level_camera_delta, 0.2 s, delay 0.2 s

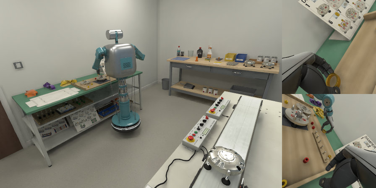R -366 572 2510, 0 100 0, -99 0 10, 12, tips 15 27 125, 15 66 126, 6 43 74. L -751 677 2426, -1 100 1, 49 1 -87, 34, tips 15 -21 124, 24 -69 125, 6 -70 125. Base. Camera 739, -2 41 91, 100 4 0

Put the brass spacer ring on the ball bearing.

R500500500500500500499t500500500i500500500m500500500 L530453437500500500486t501489498i499505499m500505499 B500500500
